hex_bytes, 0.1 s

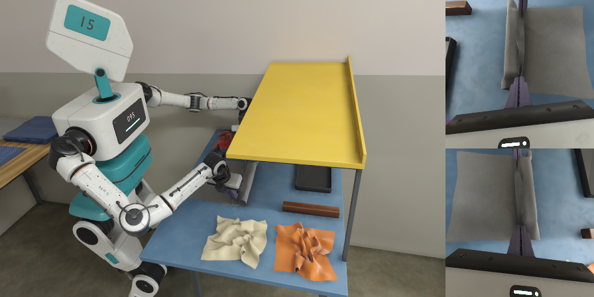R -27 815 973, 20 89 41, 90 0 -43, 2. L 41 815 1209, -5 89 -45, -99 0 10, 2. Base. Camera 841, -4 52 85, 100 9 0

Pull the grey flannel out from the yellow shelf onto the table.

7FD8037FE800800800D497FF7FF8048057FC803D47800800800
